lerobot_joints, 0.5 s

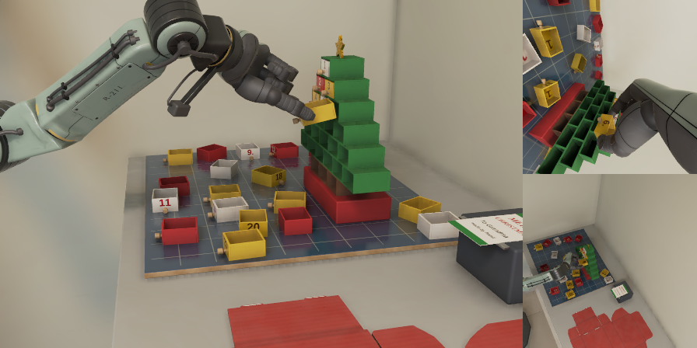R joints 26 22 103 52 -83 -115, 717 -119 193, 84 -11 -54, 13 99 0, 24, tips 20 26 148, 20 84 150, 8 54 75, -13 51 67. Torso joints 636. Base. Camera 460 -938 363, 22 93 -31, 97 -23 -1
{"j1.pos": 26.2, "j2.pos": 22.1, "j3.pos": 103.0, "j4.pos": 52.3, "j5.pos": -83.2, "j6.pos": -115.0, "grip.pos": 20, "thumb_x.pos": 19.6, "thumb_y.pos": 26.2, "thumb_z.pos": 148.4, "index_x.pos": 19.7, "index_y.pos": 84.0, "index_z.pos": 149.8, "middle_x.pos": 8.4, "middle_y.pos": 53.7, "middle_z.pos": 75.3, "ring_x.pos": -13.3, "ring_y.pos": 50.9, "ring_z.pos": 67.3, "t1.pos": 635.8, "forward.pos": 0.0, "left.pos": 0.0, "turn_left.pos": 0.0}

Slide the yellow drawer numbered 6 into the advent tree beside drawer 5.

{"j1.pos": 25.6, "j2.pos": 24.2, "j3.pos": 100.2, "j4.pos": 51.7, "j5.pos": -84.5, "j6.pos": -114.3, "grip.pos": 7, "thumb_x.pos": 20.4, "thumb_y.pos": 36.6, "thumb_z.pos": 146.6, "index_x.pos": 20.7, "index_y.pos": 74.5, "index_z.pos": 147.7, "middle_x.pos": 8.4, "middle_y.pos": 53.3, "middle_z.pos": 76.0, "ring_x.pos": -13.3, "ring_y.pos": 51.0, "ring_z.pos": 67.2, "t1.pos": 635.8, "forward.pos": 0.0, "left.pos": 0.0, "turn_left.pos": 0.0}
